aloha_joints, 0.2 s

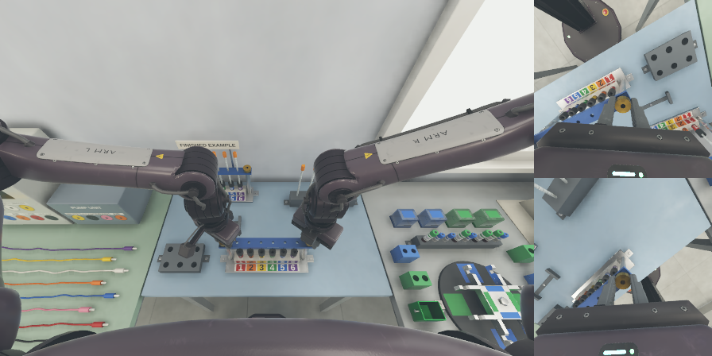R joints 108 30 -128 124 -58 -2 -144, 355 -118 1015, 1 0 -100, -62 -79 0, 25. L joints 93 37 -111 122 -72 -8 140, 355 121 1014, 0 0 -100, 54 84 0, 27. Torso joints 881. Base. Head 0 52. Camera 131 1 1585, 61 0 -79, 0 -100 0
[1.624, 0.647, -1.941, 2.126, -1.257, -0.143, 2.449, 0.24, 1.886, 0.515, -2.232, 2.158, -1.005, -0.041, -2.509, 0.23, 0.881, 0.000, 0.000, 0.000, 0.000, 0.907]

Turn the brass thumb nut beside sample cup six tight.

[1.651, 0.639, -1.972, 2.128, -1.233, -0.130, 2.061, 0.14, 1.848, 0.542, -2.184, 2.154, -1.054, -0.054, -2.132, 0.15, 0.881, 0.000, 0.000, 0.000, 0.000, 0.907]
